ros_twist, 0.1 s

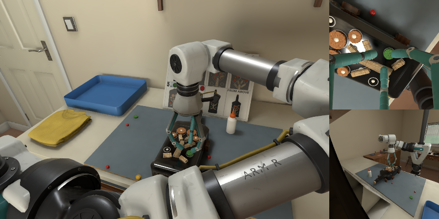R 441 -172 112, 0 0 -100, -100 -8 0, 29, tips 0 -21 199, 18 11 199, -18 11 199. Camera 4 -362 576, 71 43 -55, 48 -87 -7

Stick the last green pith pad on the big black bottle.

twist: {linear: {x: 0.114, y: 0.246, z: -0.001}, angular: {x: -0.01, y: 0.08, z: 0.10}}
gripper: {position: 0.033}
thumb: {thumb_x: 0.000, thumb_y: 0.000, thumb_z: 0.000}
index: {index_x: 0.000, index_y: 0.000, index_z: 0.000}
middle: {middle_x: 0.000, middle_y: 0.000, middle_z: 0.000}
